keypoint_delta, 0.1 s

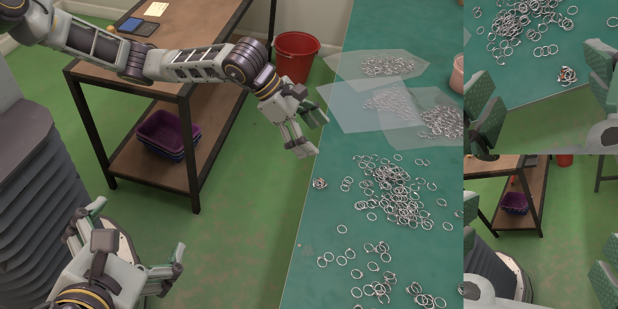R -134 452 264, 10 47 88, 85 42 -32, 112. L 184 575 583, 68 70 -23, -38 6 -92, 87. Camera 700, 0 74 68, 100 0 0

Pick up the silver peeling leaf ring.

R500500500500500499500500499 L528515467497505504498502504
